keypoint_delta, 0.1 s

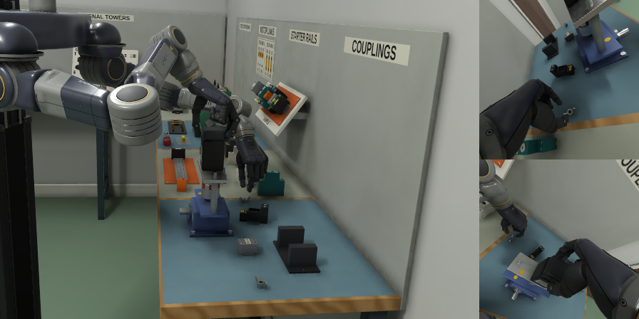R -50 279 1241, 0 100 0, 99 0 15, 57, tips 15 10 124, 24 82 125, 7 82 125, -10 41 61, -22 40 56. L 45 476 1430, 0 100 0, -44 0 90, 14, tips 15 -26 124, 15 -67 125, 6 -44 74, -10 -40 66, -22 -39 59. Base. Camera 529, 1 27 96, 100 -5 0

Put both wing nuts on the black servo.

R500477500505501500496501499t500500500r500500502l500500502 L500500500t500500500i499500500m500500500r500500499l500500500 B500500500
